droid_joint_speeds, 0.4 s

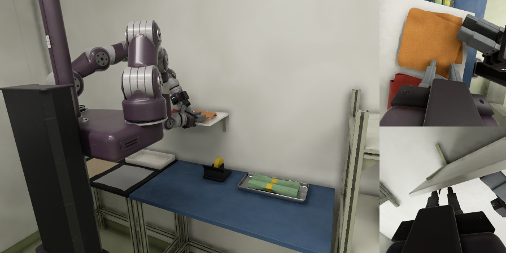R joints -27 30 74 65 44 -77 -172, 552 -109 1190, 96 -27 -10, 29 92 27, 25. L joints -10 59 9 59 34 53 -100, 587 -10 1185, 0 -46 -89, -100 -1 1, 34. Torso joints 986. Base. Camera -502 -695 1480, 82 51 -27, 51 -86 -6

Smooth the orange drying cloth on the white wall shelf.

[0.00, 0.04, -0.01, -0.03, 0.02, 0.02, 0.04, 0.73, 0.00, 0.00, 0.00, 0.00, 0.00, 0.00, 0.00, 0.63, 0.000, 0.000, 0.000, 0.000]
